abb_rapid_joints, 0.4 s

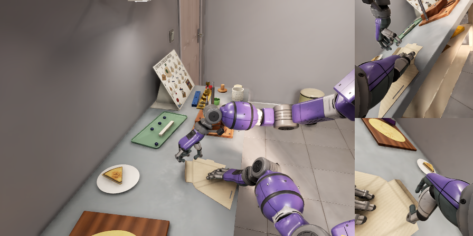R joints 56 42 -26 75 61 -62 -20, 587 -317 32, 1 0 -100, 90 43 0, 24, tips 16 20 107, 17 75 107, 6 44 74, -10 40 66. L joints 67 0 -85 86 15 -62 51, 415 -210 -22, 7 -6 -100, -76 64 -9, 31, tips 56 -104 74, 27 -145 94, 4 -154 101, -18 -145 97. Torso joints 476. Base. Camera 526 537 703, 11 -87 -48, -99 -10 -3
T_ROB_R: MoveAbsJ [56.4,42.4,-25.9,75.0,60.6,-61.9,-19.7], vmax, fine, tool0;
T_ROB_R: g_MoveTo 23.9;
T_ROB_R: Set_thumb [16.2,20.2,106.8];
T_ROB_R: Set_index [16.5,74.5,107.4];
T_ROB_R: Set_middle [6.1,43.6,74.4];
T_ROB_R: Set_ring [-9.8,40.3,66.4];
T_ROB_L: MoveAbsJ [67.4,0.1,-84.8,86.4,15.2,-62.0,51.3], vmax, fine, tool0;
T_ROB_L: g_MoveTo 30.7;
T_ROB_L: Set_thumb [55.7,-103.9,74.3];
T_ROB_L: Set_index [27.3,-145.0,93.6];
T_ROB_L: Set_middle [4.4,-154.1,100.9];
T_ROB_L: Set_ring [-17.9,-144.7,97.0];
Set_torso [476.4];
Set_base [0.0,0.0,0.0];

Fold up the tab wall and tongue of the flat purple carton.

T_ROB_R: MoveAbsJ [53.3,46.2,-23.0,72.4,76.1,-64.9,-43.3], vmax, fine, tool0;
T_ROB_R: g_MoveTo 27.7;
T_ROB_R: Set_thumb [15.6,17.5,106.6];
T_ROB_R: Set_index [16.5,75.5,107.2];
T_ROB_R: Set_middle [6.9,43.7,74.2];
T_ROB_R: Set_ring [-9.8,39.5,65.9];
T_ROB_L: MoveAbsJ [68.0,-1.0,-84.9,83.6,19.5,-63.3,49.3], vmax, fine, tool0;
T_ROB_L: g_MoveTo 15.3;
T_ROB_L: Set_thumb [55.8,-103.5,74.3];
T_ROB_L: Set_index [27.2,-143.5,95.8];
T_ROB_L: Set_middle [5.5,-126.5,123.0];
T_ROB_L: Set_ring [-18.0,-144.7,96.9];
